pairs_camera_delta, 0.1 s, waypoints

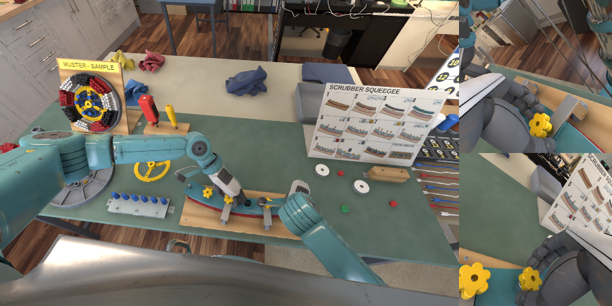R 197 156 614, 3 55 83, 54 -71 45, 36, tips 15 21 124, 24 73 125, 6 73 125. L -3 148 620, 2 59 81, -86 -41 32, 36, tips 15 -21 124, 24 -73 126, 6 -72 125. Base. Camera 682, 0 -58 -82

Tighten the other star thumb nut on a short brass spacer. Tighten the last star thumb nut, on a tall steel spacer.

R: position x=-1 y=+1 z=+0 rotation rx=+0.0 ry=-14.5 rz=-19.7 grip=+1 thumb thumb_x=+0 thumb_y=+0 thumb_z=+0 index index_x=+0 index_y=+1 index_z=+0 middle middle_x=+0 middle_y=+0 middle_z=+1 | L: position x=+0 y=+1 z=+0 rotation rx=+0.0 ry=-13.5 rz=-20.1 thumb thumb_x=+0 thumb_y=+1 thumb_z=+1 index index_x=+0 index_y=+0 index_z=+0 middle middle_x=+0 middle_y=+0 middle_z=+0 | base forward=+0 left=+0 turn_left=+0.0
